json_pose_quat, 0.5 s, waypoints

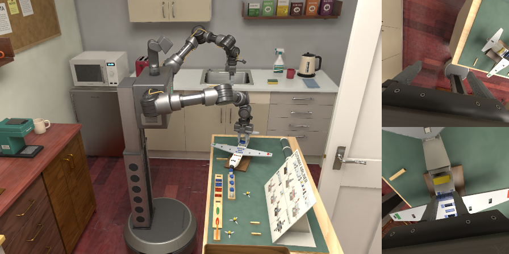R 582 -36 121, 0 1 -100, 94 -33 -1, 36. L 525 354 384, 0 0 -100, 0 -100 0, 110. Base. Camera 377 -1685 1080, -6 88 -46, 100 6 -2
{"right": {"position": [0.582, -0.036, 0.121], "rotation": [0.003, -0.815, -0.579, 0.000], "gripper": 0.036}, "left": {"position": [0.525, 0.354, 0.384], "rotation": [0.000, 1.000, 0.000, 0.000], "gripper": 0.110}, "base": [0.000, 0.000, 0.000]}

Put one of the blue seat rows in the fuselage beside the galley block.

{"right": {"position": [0.581, -0.036, 0.112], "rotation": [0.003, -0.816, -0.578, 0.000], "gripper": 0.030}, "left": {"position": [0.524, 0.355, 0.384]}}
